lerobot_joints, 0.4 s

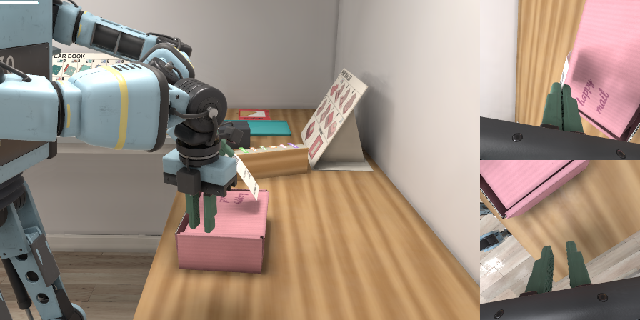R joints 81 33 -84 79 83 -80 -29, 518 -183 142, -1 13 -99, 96 -27 -5, 18. L joints 77 19 -88 103 27 -89 -2, 517 42 195, 70 6 -71, -71 -5 -70, 0. Torso joints 519. Base. Camera 701 -898 494, -16 94 -31, 99 17 1
{"right_j1.pos": 80.8, "right_j2.pos": 33.1, "right_j3.pos": -83.7, "right_j4.pos": 79.1, "right_j5.pos": 83.1, "right_j6.pos": -80.0, "right_j7.pos": -29.0, "right_grip.pos": 17, "left_j1.pos": 77.5, "left_j2.pos": 19.0, "left_j3.pos": -87.9, "left_j4.pos": 102.7, "left_j5.pos": 26.7, "left_j6.pos": -88.8, "left_j7.pos": -2.0, "left_grip.pos": 0, "t1.pos": 519.3, "forward.pos": 0.0, "left.pos": 0.0, "turn_left.pos": 0.0}

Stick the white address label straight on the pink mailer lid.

{"right_j1.pos": 80.8, "right_j2.pos": 33.1, "right_j3.pos": -83.8, "right_j4.pos": 79.1, "right_j5.pos": 83.1, "right_j6.pos": -80.0, "right_j7.pos": -28.9, "right_grip.pos": 17, "left_j1.pos": 77.7, "left_j2.pos": 12.1, "left_j3.pos": -88.1, "left_j4.pos": 95.8, "left_j5.pos": 26.2, "left_j6.pos": -87.8, "left_j7.pos": -2.5, "left_grip.pos": 0, "t1.pos": 519.4, "forward.pos": 0.1, "left.pos": 0.1, "turn_left.pos": 0.0}
